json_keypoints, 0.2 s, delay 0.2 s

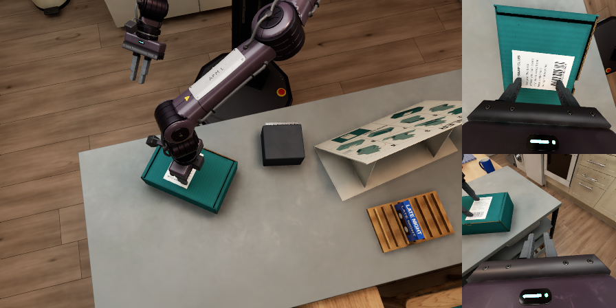R 426 -189 144, 79 -1 -62, -1 -100 0, 18. L 614 60 91, 3 0 -100, -100 2 -3, 72. Base. Camera 840 279 1075, -30 -12 -95, -37 93 0
{"right": {"points": [331.8, -187.6, 218.5, 426.4, -169.9, 144.4, 425.9, -208.1, 144.4]}, "left": {"points": [610.3, 60.3, 211.0, 568.0, 61.4, 89.7, 659.8, 59.5, 92.5]}, "base": [0.0, 0.0, 0.000]}

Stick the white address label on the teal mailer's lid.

{"right": {"points": [333.1, -188.2, 218.2, 427.7, -170.3, 144.1, 427.2, -208.5, 144.1]}, "left": {"points": [578.2, 100.3, 257.6, 545.2, 101.6, 133.5, 636.3, 98.9, 143.1]}, "base": [0.0, -0.2, 0.000]}
